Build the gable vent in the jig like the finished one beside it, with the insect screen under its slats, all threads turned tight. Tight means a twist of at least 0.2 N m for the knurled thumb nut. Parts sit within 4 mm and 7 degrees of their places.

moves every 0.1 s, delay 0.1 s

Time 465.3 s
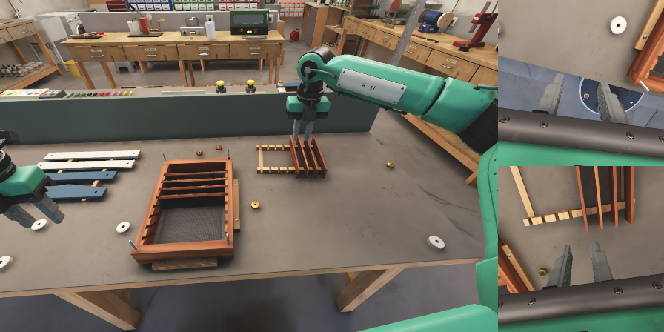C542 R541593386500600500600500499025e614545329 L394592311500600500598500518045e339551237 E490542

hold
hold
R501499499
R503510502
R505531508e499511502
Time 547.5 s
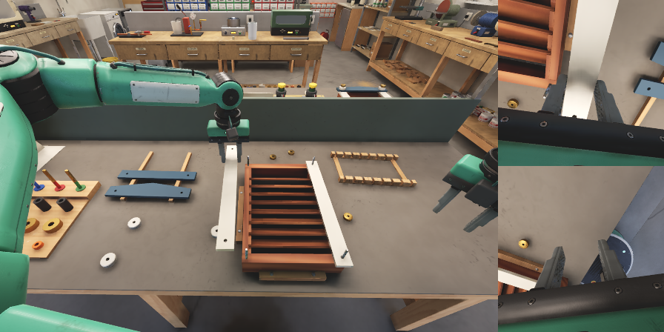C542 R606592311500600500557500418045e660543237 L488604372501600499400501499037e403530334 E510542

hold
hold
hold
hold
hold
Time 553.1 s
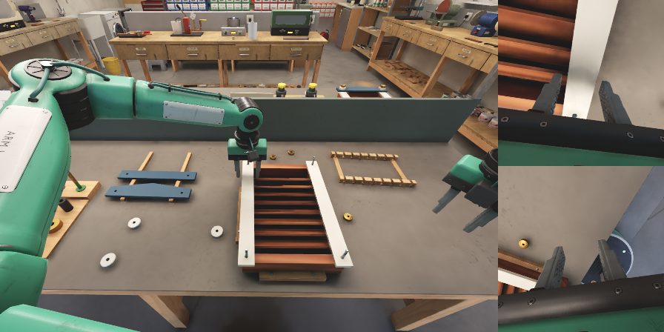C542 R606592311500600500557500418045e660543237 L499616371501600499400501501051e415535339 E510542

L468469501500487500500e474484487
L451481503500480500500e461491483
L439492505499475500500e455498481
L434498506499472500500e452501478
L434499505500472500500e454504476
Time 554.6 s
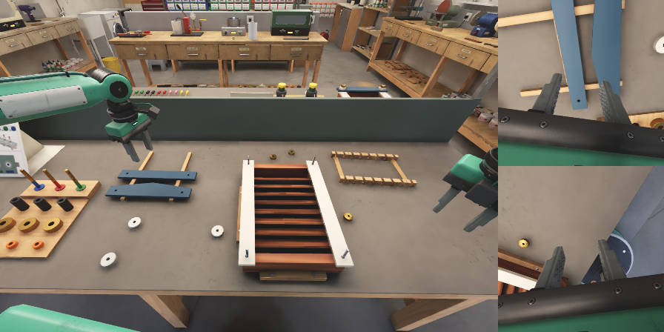C542 R606592312500600500557500418045e661543237 L413602379501600500472500404051e360536302 E510542

L461499503500483500500
L486499500
hold
hold
hold
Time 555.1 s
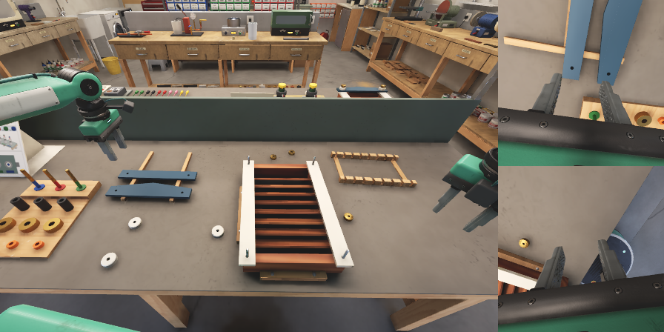C542 R606592312500600500557500418045e661543237 L396602380501600500496500400051e355540296 E510542

hold
L502499499
hold
hold
hold
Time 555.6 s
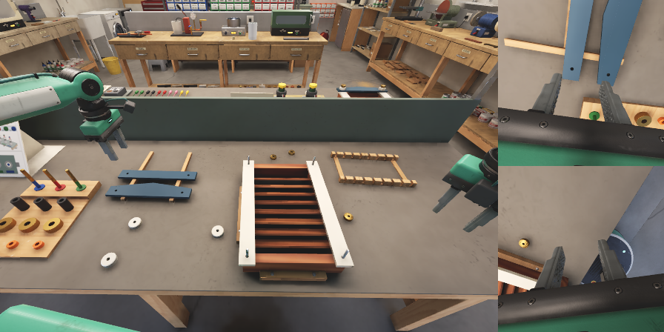C542 R606592312500600500557500418045e661543237 L396602380500600500496500400051e356539296 E510542

hold
L510523504
L520548508500499500500
L520558508
L513552506
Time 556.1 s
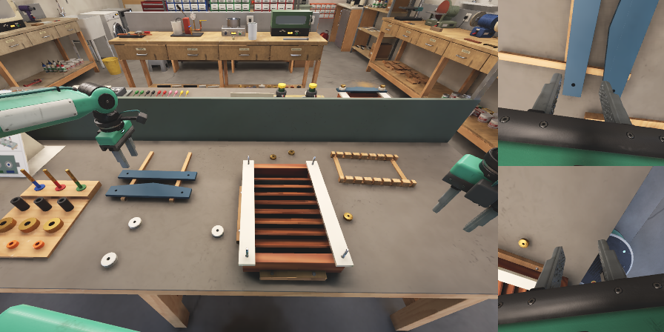C542 R606592312500600500557500418045e661543237 L401615382500600499497499400051e358541301 E510542

L506538501
L502524499501500500500
L500510499
L500503499
hold
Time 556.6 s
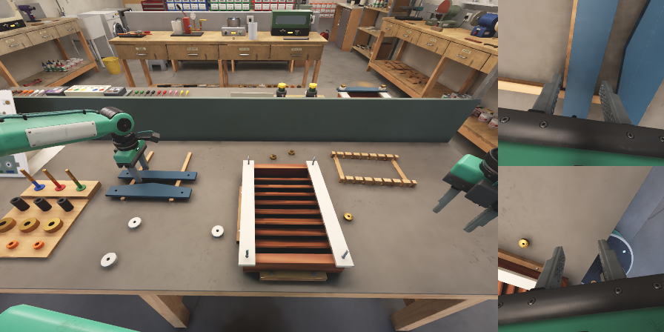C542 R606592312500600500557500418045e661543237 L404630383500600500497500400051e361546306 E510542

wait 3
L499499499
hold
L499499499
hold
hold
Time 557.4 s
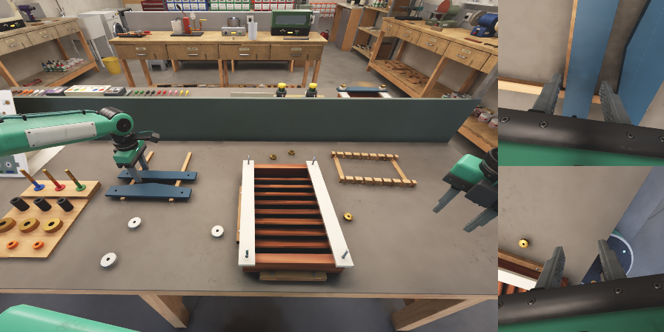C542 R606592312500600500557500418045e661543237 L403630383500600500497500400051e361546305 E510542

hold
L500499499500500500460
L500499499500500500460
L500499499500500500460
L500499499500500500490
L500489499500500500490
L500472499500500500490
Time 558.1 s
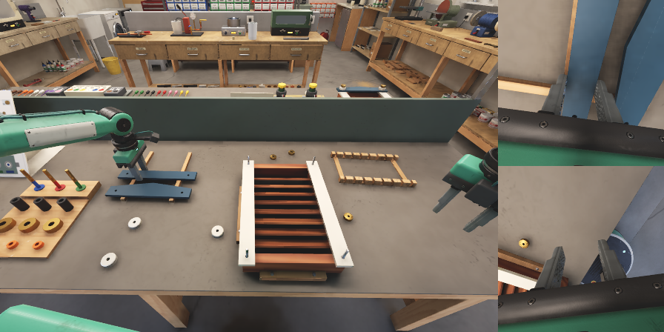C542 R606592312500600500557500418045e661543237 L403630383500600500497500400037e361546305 E510542

L507462494
L520462486
L535471477e502489500
L547482470e505489504
L553490465499499500500e507490507
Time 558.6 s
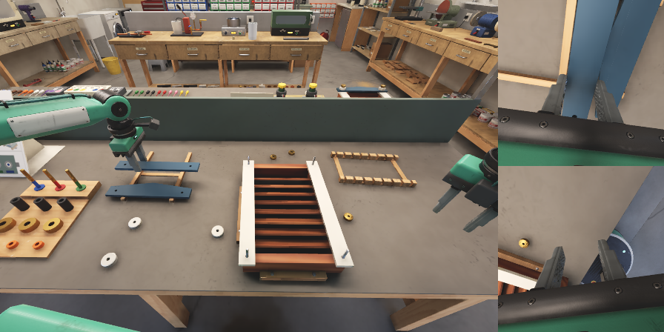C542 R606592312500600500557500418045e661543237 L411615379500600500497500400037e359542303 E510542

L555493463e510491511
L555493463e513490514
L556492463e518489518
L555492464e521488520
L556492463500499499500e524487522
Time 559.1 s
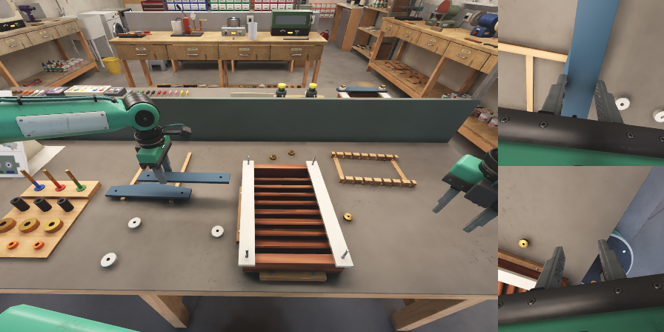C542 R606592312500600500557500418045e661543237 L439610361500600500498500400037e365537308 E510542

L555493463e529485524
L555493463e534485526
L555493464e540486528
L555493464e544485528
L555493464499499499500e547484526
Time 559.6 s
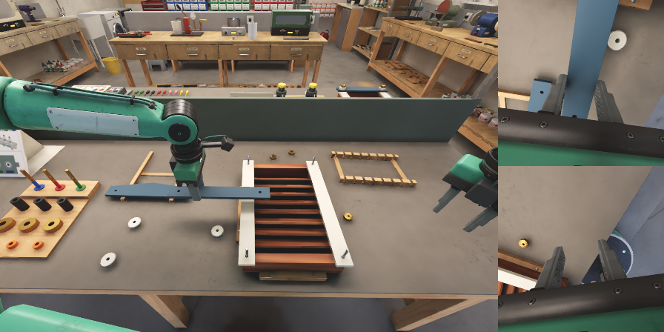C542 R606592312500600500557500418045e661543237 L471606340500600501499501400037e385527324 E510542

L554492464e553485524
L554492464e556486522
L554492464e560487519
L551497467e559490516
L546503470e558495512
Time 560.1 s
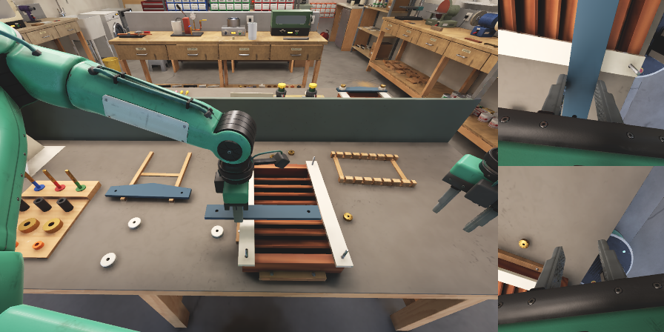C542 R606592312500600500557500418045e660543237 L497603324501600500500500400037e409520333 E510542

L533505478e543499508
L515503489e520502504
L502500497e503504502
Le500501500
hold
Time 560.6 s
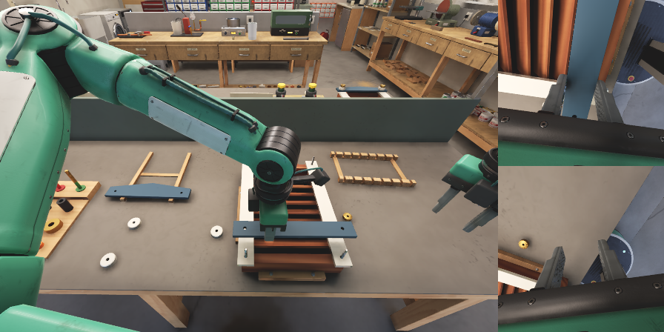C542 R606592312500600500557500418045e660543237 L511604314501600500500500400037e425519336 E510542

hold
L501500487501500499500
L501500476501500498500
L500502474501500497500
L500504481500500497500
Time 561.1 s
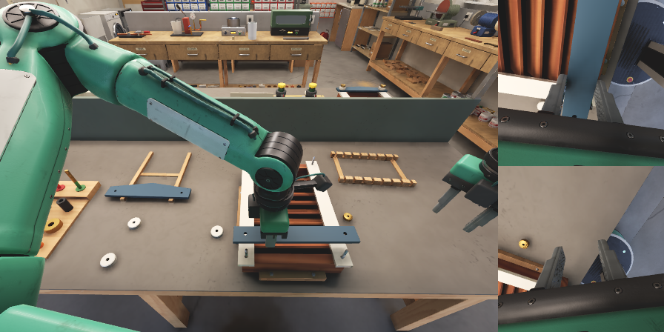C542 R606592312500600500557500418045e660543237 L512605310503600501500501400037e427517336 E510542

L500505489
L500504496
hold
hold
hold
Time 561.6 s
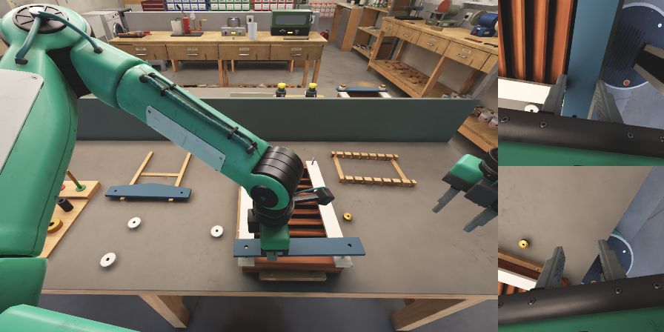C542 R606592312500600500557500418045e660543237 L512607305505600501500501400037e429518336 E510542

hold
hold
L497500500
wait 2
L499499499
hold
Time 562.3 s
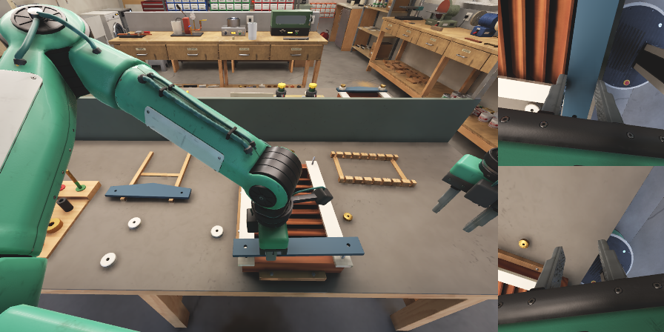C542 R606592312500600500557500418045e660543237 L512607305505600501500501400037e429518337 E510542

hold
L499500499500500499500
L499501498
L499503498500500499500
L499504499
L499505499
L499504500500499499500
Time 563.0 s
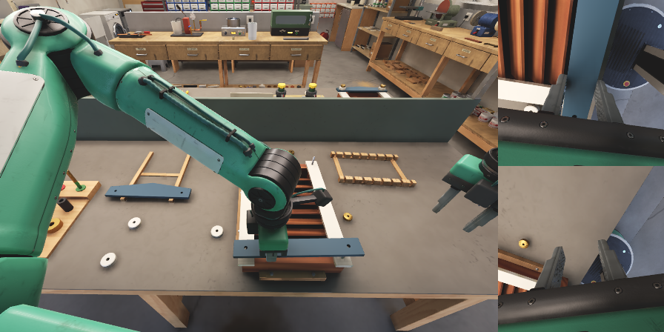C542 R606592312500600500557500418045e660543237 L512608305506600501500501400037e429519337 E510542

L499504499
L498503499500500500500
L498502499500501501500
L498501499
L499502498501501502500
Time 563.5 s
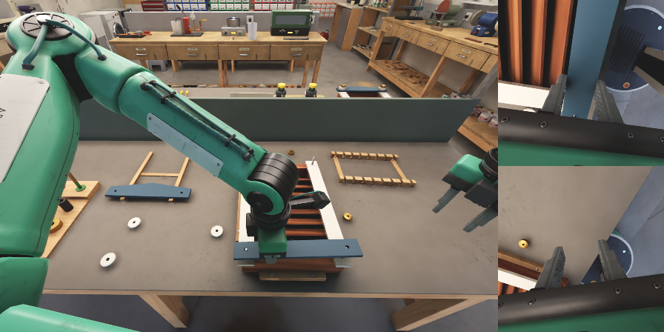C542 R606592312500600500557500418045e660543237 L512610305507600500500500400037e429521337 E510542

L499502498501502502500
L499502499500501502500
L499502500
L499503500500500501500
L499504499500499502500
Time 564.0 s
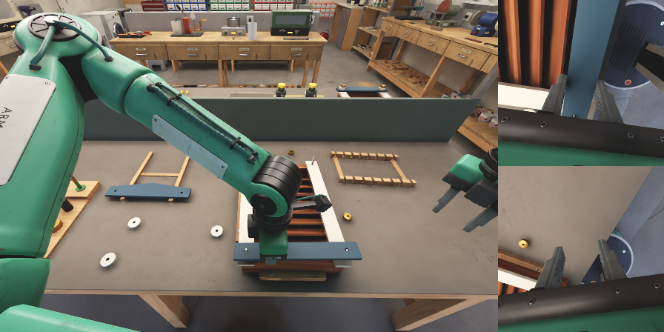C542 R606592312500600500557500418045e660543237 L512611305504600501499501400037e431521338 E510542

L499503499
hold
hold
hold
L498507500
